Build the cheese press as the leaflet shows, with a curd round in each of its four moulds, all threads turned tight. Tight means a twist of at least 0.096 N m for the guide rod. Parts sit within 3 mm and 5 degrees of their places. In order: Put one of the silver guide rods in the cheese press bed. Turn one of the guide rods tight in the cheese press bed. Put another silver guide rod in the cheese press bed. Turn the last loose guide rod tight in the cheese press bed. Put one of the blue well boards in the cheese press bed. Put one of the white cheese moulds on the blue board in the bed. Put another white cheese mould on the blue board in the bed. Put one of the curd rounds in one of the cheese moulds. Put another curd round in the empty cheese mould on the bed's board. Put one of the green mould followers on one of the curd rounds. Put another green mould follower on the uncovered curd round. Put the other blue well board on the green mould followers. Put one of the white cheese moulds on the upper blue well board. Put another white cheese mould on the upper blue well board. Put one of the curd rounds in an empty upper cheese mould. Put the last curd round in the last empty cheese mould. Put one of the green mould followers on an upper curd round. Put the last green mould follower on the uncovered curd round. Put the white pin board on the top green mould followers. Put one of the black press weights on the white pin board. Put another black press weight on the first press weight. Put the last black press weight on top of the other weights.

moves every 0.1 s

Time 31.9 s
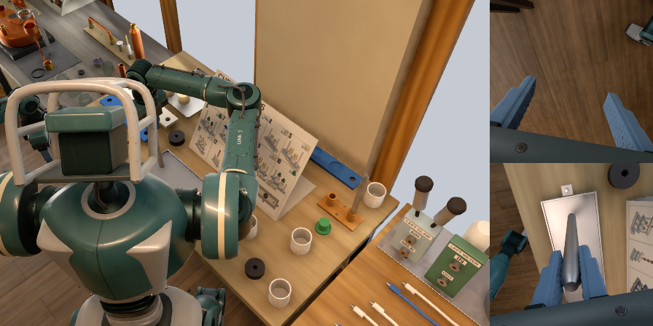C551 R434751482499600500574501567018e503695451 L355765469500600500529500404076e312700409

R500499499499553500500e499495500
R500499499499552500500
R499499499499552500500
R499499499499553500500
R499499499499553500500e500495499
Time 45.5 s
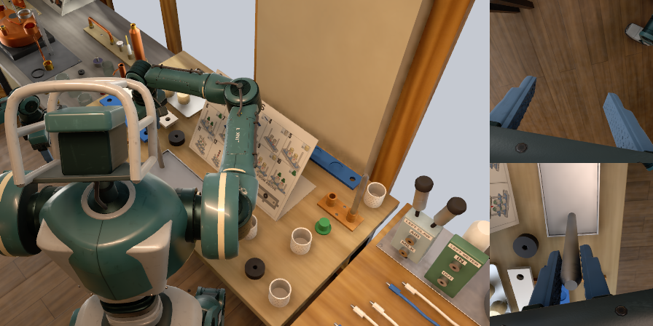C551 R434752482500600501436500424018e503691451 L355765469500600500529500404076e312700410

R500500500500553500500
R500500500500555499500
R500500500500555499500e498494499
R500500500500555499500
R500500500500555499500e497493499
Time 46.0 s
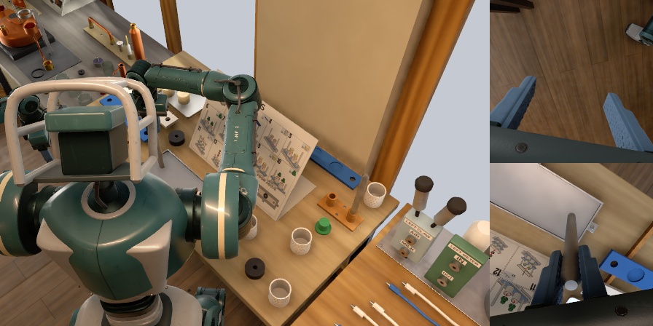C551 R434752482499600500401499515017e502688451 L355765469500600500529500404076e312699410

R500500500500555499500
R500500500500555499500e496493499
R500500500500555499500
R500500500500555499500
R500500500499555499500e495493499
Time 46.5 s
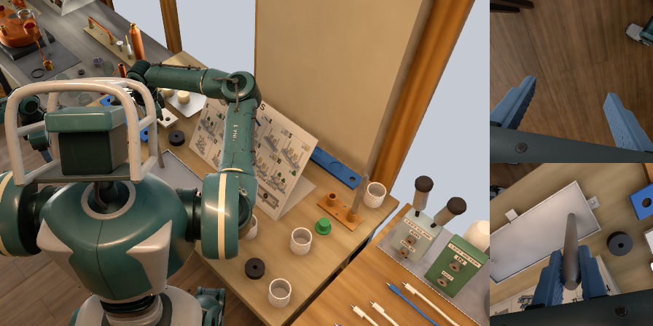C551 R434752482499600500463499593017e502685450 L355765469500600500529500404076e312700410

R500500500499555499500
R500500500499555499500e496492498
R500500500499555499500
R500500500499555500500e496491498
R500500500499555500500
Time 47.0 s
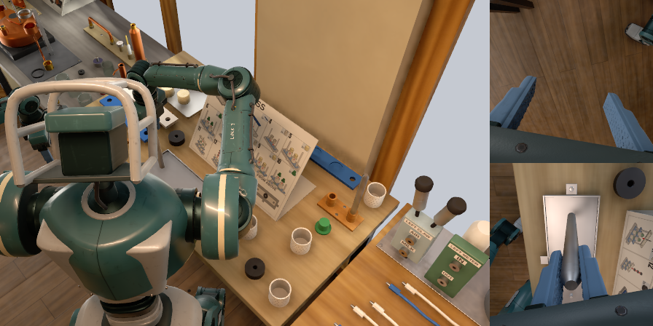C551 R434752482499600500561500579017e500680449 L355765469500600500529500404076e312700410

R500500500499555500500
R500500501499555500500e495490497
R500500501499555500500
R500500501500555500500
R500500501500555500500e495490496
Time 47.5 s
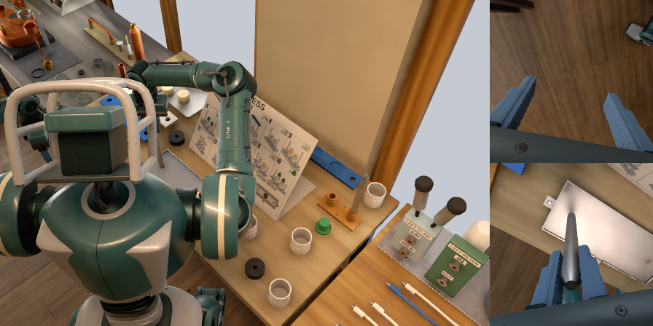C551 R434752482499600500599501487017e498676447 L355765469500600500529500404076e312700409

R500500501500555500500
R501500501500555500500e493488495
R501500501500555500500
R501500501500555500500
R501500501500555500500e490487494
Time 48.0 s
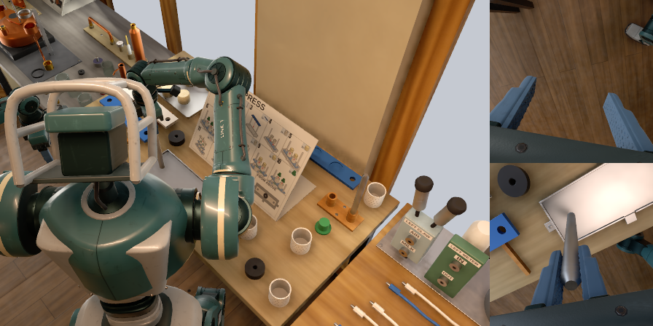C551 R434752482499600501540501408017e494670445 L355765469500600500529500404076e312700410

R501500501500554499500
R501500501500547499500
R502500501500539499500
R502500500500535499500e483485490
R502500501500522499500e481485489
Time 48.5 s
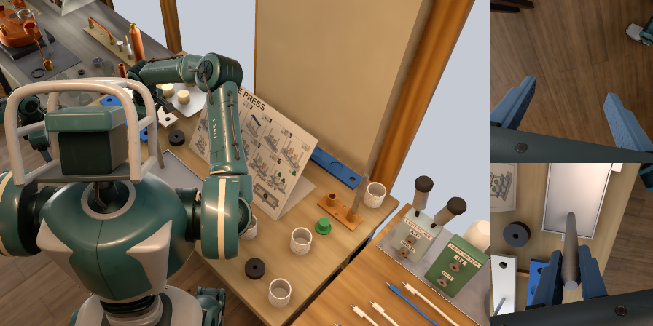C551 R434752482498600501458500409017e488663441 L355765469500600500529500404076e312700410

R502500501500508499500
hold
hold
R500500500500500500500
hold
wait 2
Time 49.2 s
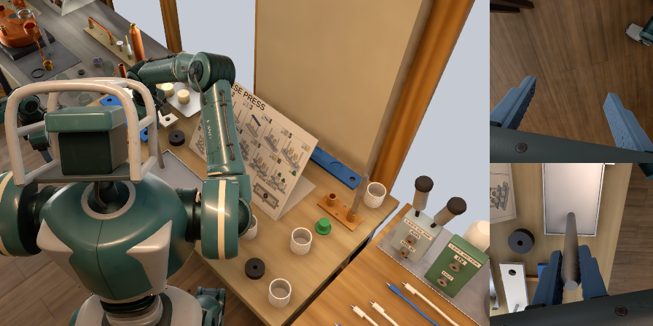C551 R434752482499600501451500413017e486662440 L355765469500600500529500404076e312700410

R501500500500476499510e511509507
R501500500500453499500
R501500501500445500500
R500500500500445500500e517518510
R500500499500446500500
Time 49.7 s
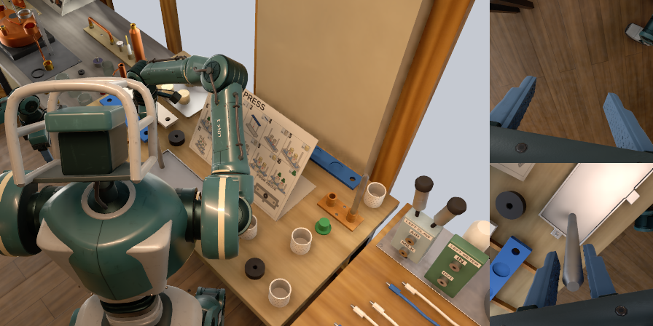C551 R434752482499600501525501403027e493669445 L355765469500600500529500404076e312700410

R500500500500446500500
R500500500500445500500
R499500500499445500500e506511504
R499501500499445500500
R499500499500445500500e504509503
